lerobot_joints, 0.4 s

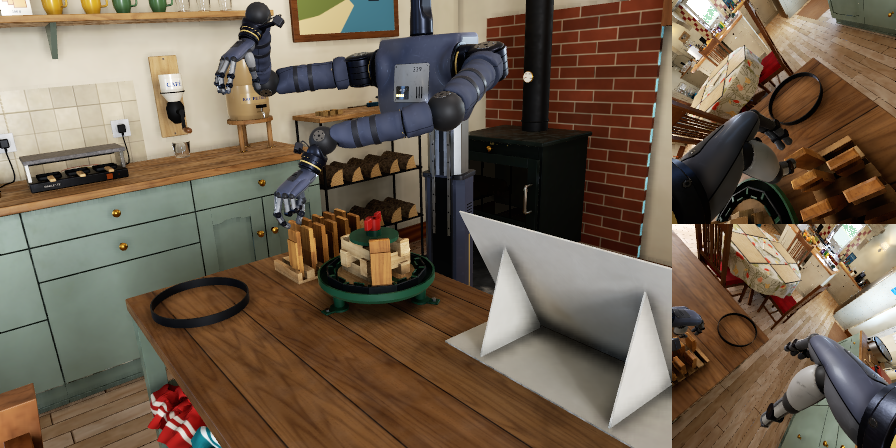R joints 80 56 -42 108 -111 103 -142, 531 -303 495, 0 0 -100, 100 0 0, 96, tips 15 -12 123, 21 106 124, 4 106 125, -13 107 122, -28 104 102. L joints 73 10 -91 70 45 -57 57, 641 -44 163, 0 0 -100, -96 28 0, 21, tips 15 -29 124, 24 -65 126, 7 -64 125, -10 -40 66, -21 -39 60. Torso joints 790. Base. Camera 1550 895 560, -72 -63 -30, -64 77 -7
{"right_j1.pos": 80.2, "right_j2.pos": 56.4, "right_j3.pos": -42.2, "right_j4.pos": 107.8, "right_j5.pos": -111.2, "right_j6.pos": 102.5, "right_j7.pos": -141.5, "right_grip.pos": 100, "right_thumb_x.pos": 14.9, "right_thumb_y.pos": -12.1, "right_thumb_z.pos": 123.1, "right_index_x.pos": 21.1, "right_index_y.pos": 105.7, "right_index_z.pos": 124.2, "right_middle_x.pos": 4.0, "right_middle_y.pos": 106.3, "right_middle_z.pos": 125.3, "right_ring_x.pos": -12.5, "right_ring_y.pos": 106.7, "right_ring_z.pos": 121.6, "right_little_x.pos": -28.1, "right_little_y.pos": 104.4, "right_little_z.pos": 102.2, "left_j1.pos": 73.0, "left_j2.pos": 9.5, "left_j3.pos": -91.2, "left_j4.pos": 70.2, "left_j5.pos": 44.6, "left_j6.pos": -56.9, "left_j7.pos": 57.2, "left_grip.pos": 21, "left_thumb_x.pos": 14.9, "left_thumb_y.pos": -28.9, "left_thumb_z.pos": 124.4, "left_index_x.pos": 23.7, "left_index_y.pos": -64.7, "left_index_z.pos": 125.5, "left_middle_x.pos": 6.8, "left_middle_y.pos": -64.2, "left_middle_z.pos": 125.5, "left_ring_x.pos": -9.8, "left_ring_y.pos": -39.9, "left_ring_z.pos": 65.9, "left_little_x.pos": -21.3, "left_little_y.pos": -38.8, "left_little_z.pos": 59.5, "t1.pos": 789.6, "forward.pos": 0.0, "left.pos": 0.0, "turn_left.pos": 0.0}

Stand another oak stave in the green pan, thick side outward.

{"right_j1.pos": 80.2, "right_j2.pos": 56.5, "right_j3.pos": -42.1, "right_j4.pos": 107.8, "right_j5.pos": -111.2, "right_j6.pos": 102.5, "right_j7.pos": -141.5, "right_grip.pos": 100, "right_thumb_x.pos": 14.9, "right_thumb_y.pos": -12.0, "right_thumb_z.pos": 123.1, "right_index_x.pos": 21.1, "right_index_y.pos": 105.6, "right_index_z.pos": 124.3, "right_middle_x.pos": 3.9, "right_middle_y.pos": 106.3, "right_middle_z.pos": 125.3, "right_ring_x.pos": -12.6, "right_ring_y.pos": 106.7, "right_ring_z.pos": 121.6, "right_little_x.pos": -28.2, "right_little_y.pos": 104.3, "right_little_z.pos": 102.2, "left_j1.pos": 70.2, "left_j2.pos": 8.7, "left_j3.pos": -91.8, "left_j4.pos": 67.5, "left_j5.pos": 42.2, "left_j6.pos": -54.3, "left_j7.pos": 57.6, "left_grip.pos": 21, "left_thumb_x.pos": 15.0, "left_thumb_y.pos": -28.8, "left_thumb_z.pos": 124.4, "left_index_x.pos": 23.6, "left_index_y.pos": -65.1, "left_index_z.pos": 125.5, "left_middle_x.pos": 6.8, "left_middle_y.pos": -64.2, "left_middle_z.pos": 125.4, "left_ring_x.pos": -9.8, "left_ring_y.pos": -39.9, "left_ring_z.pos": 65.6, "left_little_x.pos": -20.6, "left_little_y.pos": -38.9, "left_little_z.pos": 59.0, "t1.pos": 789.6, "forward.pos": 0.0, "left.pos": 0.0, "turn_left.pos": 0.0}
